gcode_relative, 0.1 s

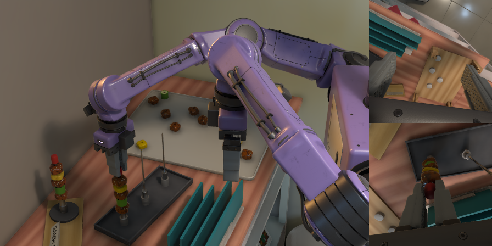R 625 -52 190, 0 0 -100, -46 -89 0, 16. L 342 165 402, 0 0 -100, 0 100 0, 94. Base. Camera 313 1070 1089, 11 -82 -56, -99 -11 -3

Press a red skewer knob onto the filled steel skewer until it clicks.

T1 G91 G1 X-0.5 Y0.0 Z2.1 A0.0 B0.0 C0.0 S0.0
